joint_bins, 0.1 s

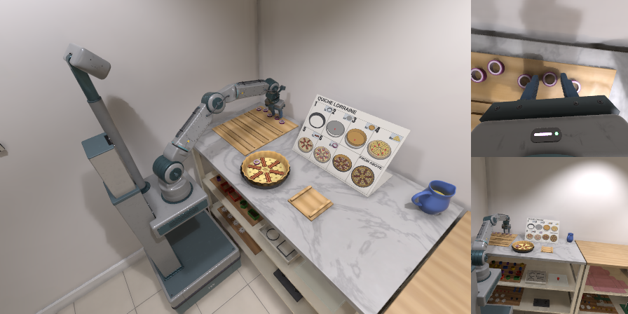R joints -10 53 -22 51 23 63 -19, 795 29 34, 29 6 -96, 18 -98 0, 44. Torso joints 377. Base. Camera -109 -882 820, 40 64 -65, 80 -60 -10

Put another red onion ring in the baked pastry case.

128 129 128 128 128 127 128 103 128 128 128 128
